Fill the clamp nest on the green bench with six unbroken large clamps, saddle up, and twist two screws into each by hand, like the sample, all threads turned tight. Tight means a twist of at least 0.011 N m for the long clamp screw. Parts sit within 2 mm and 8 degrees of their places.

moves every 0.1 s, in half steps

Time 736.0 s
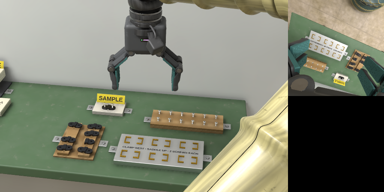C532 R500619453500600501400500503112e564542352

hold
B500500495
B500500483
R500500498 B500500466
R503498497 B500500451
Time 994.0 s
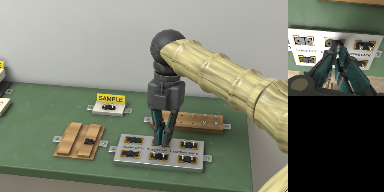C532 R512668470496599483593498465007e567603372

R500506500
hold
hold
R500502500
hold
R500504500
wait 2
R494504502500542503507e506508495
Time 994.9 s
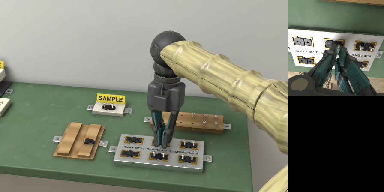C532 R512669470496599484593498465007e567603372

R489504508501586504500
R488504511502606503500e517502483
R489502513500606500500e514498485
R492502513500604500500e514492482
R495502514500602500500e511484485
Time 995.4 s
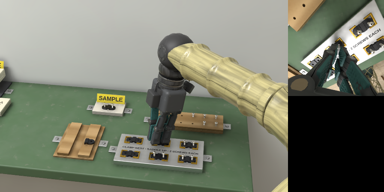C532 R509669473484599494532500405007e570603368

R498502514500600500500e511482482
R502502516500600500500e508482487
R503502515500600500500e505478489
R507502512500598500500e503472488
R508502511500596500500e499468491
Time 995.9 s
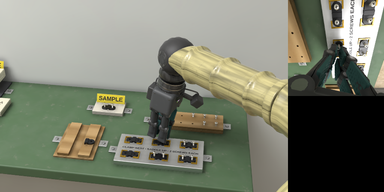C532 R510669477485598509444500417007e572597365

R511502509500596500500e495468496
R510502507499588498500e492470499
R511502505499570498500e491474501
R503500500502530499510e496486501
R495500496502468499505
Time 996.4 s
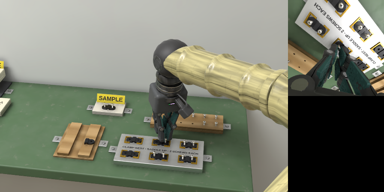C532 R512669479494598516405500469007e570590365

R488500494500422500500e508530501
R488498494498406501500e510542503
R490500490498404501500e507536502
R492500489500402500500e502530506
R492498486501400502500e499524508
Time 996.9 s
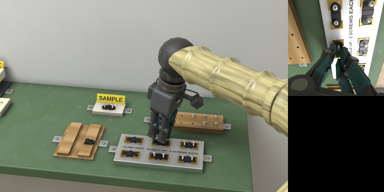C532 R509669476485599507457500409012e572598365

R494498485501400502500e495524514
R499498486500400500500e494522512
R501500484500400500500e491518514
R504500485500396500500e489514515
R508498487500396500500e487510517
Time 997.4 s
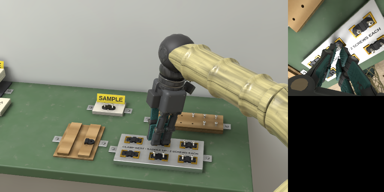C532 R509669472485598492547500412012e570603369

R509498489500410500500e489506513
R507500492500434500495e491506511
R500498500500494500500e498504504
R493498508500560500500e505494494
R490500510499596498500e509490489
